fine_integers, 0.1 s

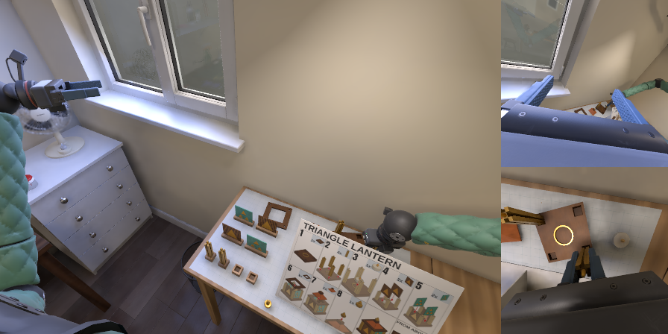R 679 -257 88, 20 5 -98, 22 -98 0, 18. L 585 608 608, 70 -71 -7, -69 -70 19, 110. Base. Camera 141 28 867, 70 23 -67, 31 -95 0
67916,-25749,8795,-30827,-3376,-3179,1759,58536,60800,60785,18373,-5612,15787,11000,0,0,0

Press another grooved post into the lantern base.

68002,-25794,7477,-30884,-3394,-3328,0,58576,60793,60777,18372,-5627,15797,11000,4,3,0
